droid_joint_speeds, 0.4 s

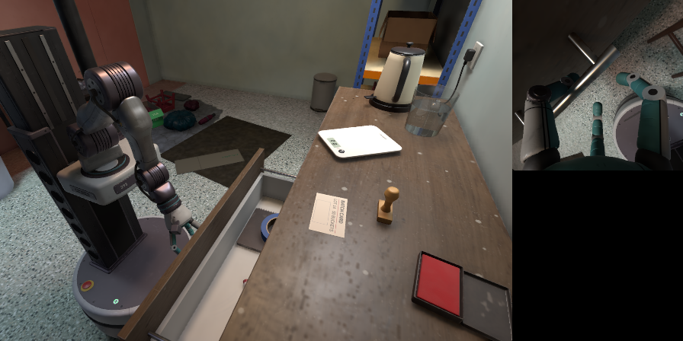R joints 12 43 135 -29 155, 436 -78 41, 51 -11 -86, -84 -26 -47, 54, tips 0 -33 123, 29 17 123, -29 17 123. Torso joints 415. Camera 785 -433 654, -33 73 -60, 91 41 -1

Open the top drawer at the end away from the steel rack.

[0.10, -0.28, 0.31, 0.51, 0.07, 0.56, 0.000, 0.000, 0.000, 0.000, 0.000, 0.000, 0.000, 0.000, 0.000, 0.000]
